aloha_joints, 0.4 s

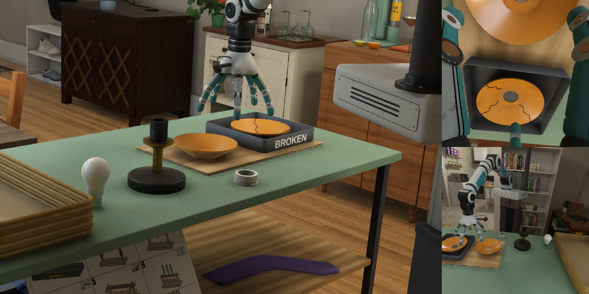R joints -14 62 64 0 53 34, 723 163 116, 0 0 -100, 94 -35 0, 158, tips 0 -95 144, 91 -30 144, 56 77 144, -56 76 144, -90 -29 144. Torso joints 796. Camera -991 922 554, 88 -37 -28, -37 -93 7
[-0.240, 1.077, 1.124, -0.002, 0.933, 0.594, 1.00, 0.000, -0.095, 0.144, 0.091, -0.030, 0.144, 0.056, 0.077, 0.144, -0.056, 0.076, 0.144, -0.090, -0.029, 0.144, 0.796]

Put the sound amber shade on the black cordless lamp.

[-0.380, 1.032, 1.219, 0.003, 0.887, 0.731, 1.00, 0.000, -0.095, 0.144, 0.090, -0.029, 0.144, 0.057, 0.077, 0.144, -0.056, 0.076, 0.144, -0.090, -0.029, 0.144, 0.796]
